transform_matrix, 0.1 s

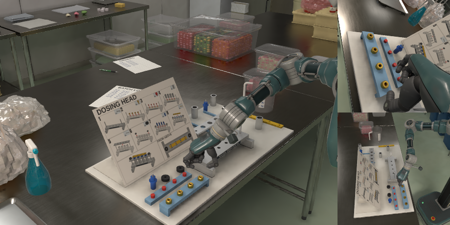R 489 -90 91, -1 0 -100, 89 46 -1, 28, tips 16 17 107, 16 77 107, 6 43 75, -10 40 66, -22 39 60. Base. Camera 117 928 861, 39 -80 -45, -90 -43 -1
matrix: -0.463 0.886 -0.009 0.489 0.886 0.463 0.003 -0.090 0.007 -0.006 -1.000 0.091; gripper: 0.028; thumb: 0.016 0.017 0.107; index: 0.016 0.077 0.107; middle: 0.006 0.043 0.075; ring: -0.010 0.040 0.066; little: -0.022 0.039 0.060
base: 0.000 0.000 0.000

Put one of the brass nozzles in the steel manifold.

matrix: -0.462 0.887 -0.007 0.490 0.887 0.462 0.003 -0.089 0.006 -0.005 -1.000 0.077; gripper: 0.029; thumb: 0.017 0.017 0.107; index: 0.016 0.078 0.108; middle: 0.006 0.044 0.075; little: -0.021 0.039 0.060
